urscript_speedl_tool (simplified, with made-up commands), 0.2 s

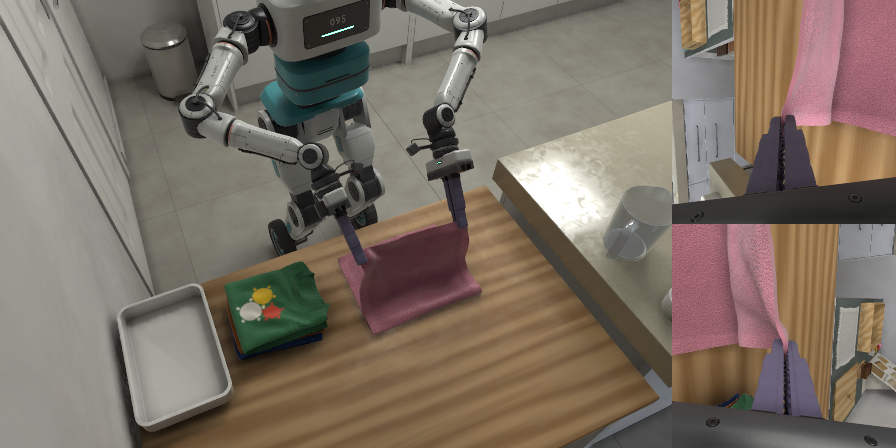R 37 1005 708, 41 60 -69, 11 -78 -61, 3. L 280 1005 809, 18 59 -79, -40 78 49, 3. Base. Camera 1952, -2 78 63, 100 2 0

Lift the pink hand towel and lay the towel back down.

right: speedl(in_tool([-0.012, -0.090, -0.015, 0.11, -0.03, -0.02]), a=5)
right: rq_move(255)
left: speedl(in_tool([-0.012, 0.089, -0.015, -0.12, -0.03, 0.05]), a=5)
left: rq_move(255)
set_base([0.000, 0.000, 0.00])
